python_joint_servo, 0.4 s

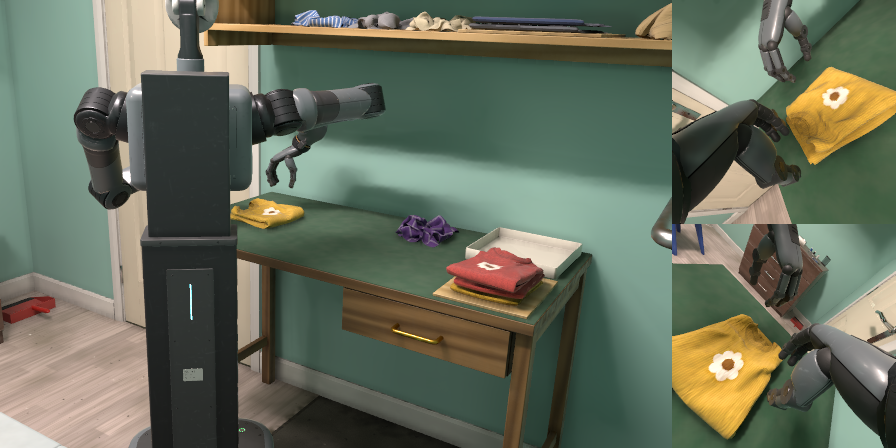R joints 65 80 -77 101 115 -41 -41, 581 -267 111, 1 0 -100, 48 88 1, 50, tips 17 14 123, 27 80 125, 6 80 125, -16 80 121. L joints 33 11 -39 101 27 -79 8, 551 -76 108, 0 1 -100, -67 74 1, 50, tips 17 -14 123, 27 -80 125, 6 -80 125, -16 -80 121. Torso joints 659. Base. Camera -1615 -105 637, 94 -15 -29, -15 -99 3
right.servo_j([1.141, 1.403, -1.347, 1.768, 2.013, -0.721, -0.708])
right.gripper.move(0.050)
right.move_thumb(0.017, 0.014, 0.123)
right.move_index(0.027, 0.080, 0.125)
right.move_middle(0.006, 0.080, 0.125)
right.move_ring(-0.016, 0.080, 0.121)
left.servo_j([0.573, 0.184, -0.684, 1.766, 0.466, -1.380, 0.144])
left.gripper.move(0.050)
left.move_thumb(0.017, -0.014, 0.123)
left.move_index(0.027, -0.080, 0.125)
left.move_middle(0.006, -0.080, 0.125)
left.move_ring(-0.016, -0.080, 0.121)
torso.move(0.659)
base.move(0.000, 0.000, 0.000)

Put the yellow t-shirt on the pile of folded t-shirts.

right.servo_j([1.151, 1.317, -1.327, 1.688, 2.039, -0.777, -0.789])
right.move_index(0.027, 0.079, 0.125)
right.move_middle(0.006, 0.079, 0.124)
left.servo_j([0.597, 0.230, -0.816, 1.793, 0.290, -1.397, 0.548])
left.move_thumb(0.017, -0.013, 0.123)
left.move_index(0.027, -0.080, 0.124)
